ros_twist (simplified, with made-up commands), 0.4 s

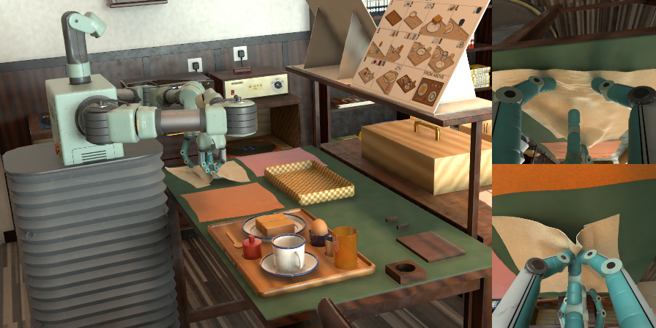R 399 -17 44, 5 26 -97, -77 62 13, 0, tips 0 -7 148, 7 6 148, -4 3 147. L 409 147 19, -3 -26 -97, 92 36 -13, 52, tips 0 34 146, 30 -17 146, -29 -17 146. Base. Camera -202 -2000 702, 32 90 -30, 93 -36 -6

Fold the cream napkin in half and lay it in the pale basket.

right_twist: {linear: {x: 0.000, y: 0.000, z: 0.000}, angular: {x: 0.00, y: 0.00, z: 0.00}}
right_gripper: {position: 0.000}
right_thumb: {thumb_x: 0.000, thumb_y: 0.000, thumb_z: 0.000}
right_index: {index_x: 0.000, index_y: 0.000, index_z: 0.000}
right_middle: {middle_x: 0.000, middle_y: 0.000, middle_z: 0.000}
left_twist: {linear: {x: -0.001, y: 0.002, z: -0.004}, angular: {x: 0.00, y: 0.00, z: 0.00}}
left_gripper: {position: 0.037}
left_thumb: {thumb_x: 0.000, thumb_y: -0.025, thumb_z: 0.000}
left_index: {index_x: -0.020, index_y: 0.013, index_z: 0.000}
left_middle: {middle_x: 0.022, middle_y: 0.012, middle_z: 0.000}
cmd_vel: {linear: {x: 0.000, y: 0.000}, angular: {z: 0.000}}
